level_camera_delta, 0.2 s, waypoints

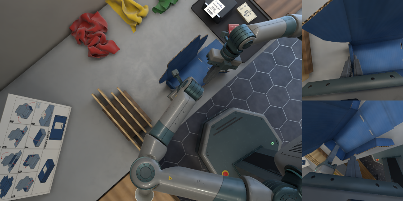R 253 988 195, -29 85 -44, 96 27 -12, 0. L 117 1073 161, -14 98 15, 73 0 68, 8. Base. Camera 1858, 0 99 10, 100 0 0

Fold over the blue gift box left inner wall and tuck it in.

R487502481463534503500 L500501500500500500492 B500500500
